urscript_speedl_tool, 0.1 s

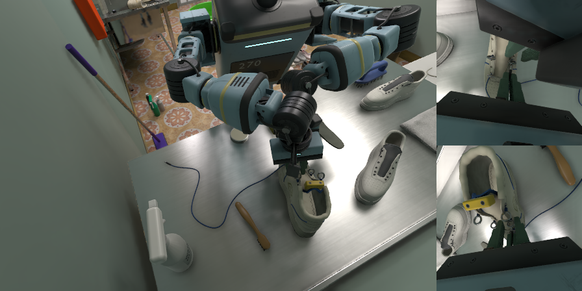R 167 522 293, 20 98 -5, -98 20 1, 22. L 173 539 343, -1 85 -53, -100 1 2, 4. Base. Camera 1560, -7 80 60, 100 8 0

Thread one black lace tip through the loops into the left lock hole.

speedl(in_tool([0.000, 0.000, 0.000, 0.00, 0.00, 0.00]), a=5) # right
rq_move(203) # right
speedl(in_tool([0.000, 0.000, 0.000, 0.00, 0.00, 0.00]), a=5) # left
rq_move(255) # left
set_base([0.000, 0.000, 0.00])
